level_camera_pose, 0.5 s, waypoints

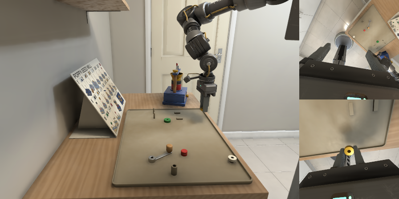R 246 342 836, 0 100 0, -10 0 100, 27. L 240 -156 422, 0 100 0, -51 0 86, 110. Base. Camera 1275, 0 34 94, 100 1 0
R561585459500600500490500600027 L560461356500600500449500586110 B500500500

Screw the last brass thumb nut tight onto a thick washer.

R555561499500600500479500598017
